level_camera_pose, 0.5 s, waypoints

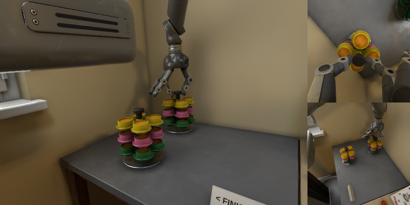R 99 140 831, 1 100 0, -96 0 -27, 31, tips 0 -28 176, 30 119 162, 0 26 178, -30 119 162. Camera 324, -2 22 98, 100 8 0
R525535458501600500404500473031t500500500i500500500m500500500r500500500

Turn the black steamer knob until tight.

R525535458500600500400500491015t500511496i500487509m500482494r500486510
